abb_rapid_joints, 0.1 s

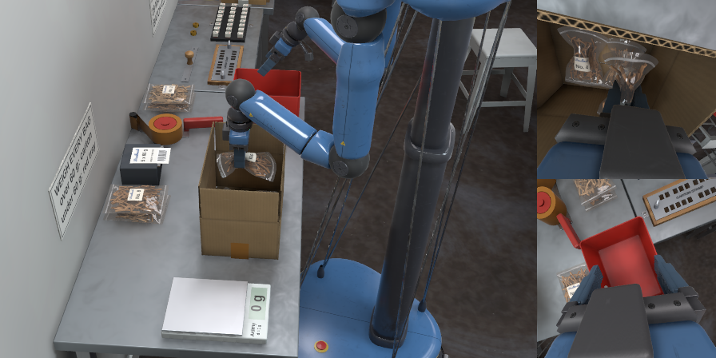R joints 39 -9 111 22 -75 -40, 437 -403 975, 57 0 -82, 1 -100 0, 94. L joints -16 -9 118 3 -107 29, 369 120 978, 3 -6 -100, 20 -98 7, 22. Torso joints 829. Base. Camera -62 1486 2112, 19 -74 -64, -96 -26 2
T_ROB_R: MoveAbsJ [39.4,-9.4,111.4,22.2,-74.8,-40.4], vmax, fine, tool0;
T_ROB_R: g_MoveTo 94.0;
T_ROB_L: MoveAbsJ [-16.2,-8.7,118.3,3.1,-107.0,29.0], vmax, fine, tool0;
T_ROB_L: g_MoveTo 22.3;
Set_torso [828.8];
Set_base [0.0,0.0,0.0];

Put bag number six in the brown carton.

T_ROB_R: MoveAbsJ [39.3,-9.4,111.5,22.2,-74.8,-40.4], vmax, fine, tool0;
T_ROB_L: MoveAbsJ [-18.0,-8.4,108.8,0.3,-100.4,29.6], vmax, fine, tool0;
T_ROB_L: g_MoveTo 21.0;
Set_base [-0.2,0.0,0.0];
